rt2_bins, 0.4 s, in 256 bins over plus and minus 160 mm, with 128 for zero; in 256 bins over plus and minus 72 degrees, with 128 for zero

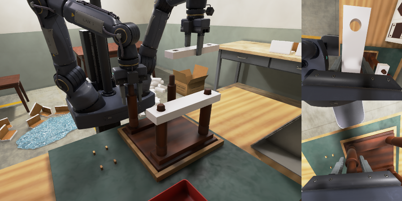R 415 -57 177, -1 0 -100, 17 99 0, 48. L 415 234 312, 0 0 -100, 100 -1 0, 54. Base. Camera 953 -308 458, -77 47 -44, 54 84 -3

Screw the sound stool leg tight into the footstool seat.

0 128 128 128 128 128 154 200 128 128 128 128 128 128 140 128 128 128
